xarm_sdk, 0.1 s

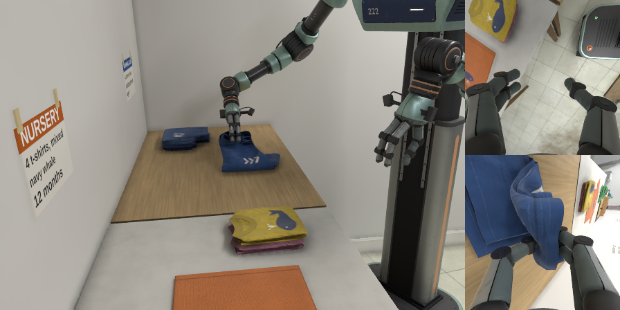R 414 -405 93, 37 65 -66, 33 57 75, 0, tips 0 -7 142, 12 10 146, -12 10 146. L 397 219 194, 26 -14 -96, -97 1 -26, 71, tips 0 45 146, 12 -43 146, -12 -44 147. Base. Camera 1173 711 518, -52 -78 -33, -82 57 -4
right.set_servo_cartesian([413.6, -404.8, 93.4, 131.4, -0.1, 150.1])
right.set_gripper_position(0)
right.move_thumb(0.0, -6.8, 141.6)
right.move_index(11.5, 9.7, 145.8)
right.move_middle(-11.5, 10.4, 145.9)
left.set_servo_cartesian([397.3, 218.9, 194.2, -164.8, -7.6, -92.5])
left.set_gripper_position(479)
left.move_thumb(0.0, 44.7, 145.7)
left.move_index(11.5, -43.2, 146.4)
left.move_middle(-11.5, -43.6, 146.6)
base.move(0.0, 0.0, 0.0)

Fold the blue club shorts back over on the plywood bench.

right.set_servo_cartesian([406.5, -414.5, 82.9, 126.1, -0.2, 150.1])
right.move_thumb(0.0, 12.5, 130.5)
right.move_index(11.5, -9.3, 136.0)
right.move_middle(-11.5, -9.1, 136.3)
left.set_servo_cartesian([397.2, 219.0, 194.2, -164.8, -7.6, -92.5])
left.set_gripper_position(482)
left.move_thumb(0.0, 45.2, 145.7)
left.move_index(11.5, -43.6, 146.4)
base.move(0.0, -0.2, 0.0)
